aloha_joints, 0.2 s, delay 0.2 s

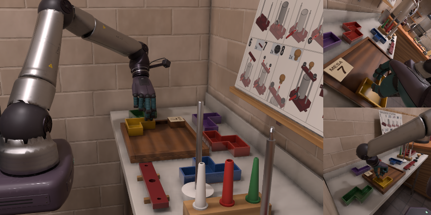R joints -74 44 -34 77 -5 90 128, 399 318 67, -4 -1 -100, 9 -100 1, 16, tips 15 31 124, 24 62 125, 6 62 125, -10 40 66, -22 40 59. Torso joints 604. Base. Camera 238 -846 457, 17 94 -29, 98 -18 0
[-1.292, 0.775, -0.588, 1.352, -0.082, 1.563, 2.241, 0.17, 0.015, 0.031, 0.124, 0.024, 0.062, 0.125, 0.006, 0.062, 0.125, -0.010, 0.040, 0.066, -0.022, 0.040, 0.059, 0.604, 0.000, 0.000, 0.000]

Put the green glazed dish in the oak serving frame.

[-1.322, 0.694, -0.531, 1.360, -0.220, 1.396, 1.961, 0.17, 0.015, 0.032, 0.124, 0.024, 0.062, 0.125, 0.006, 0.063, 0.125, -0.010, 0.040, 0.066, -0.021, 0.040, 0.059, 0.604, 0.000, 0.000, 0.000]
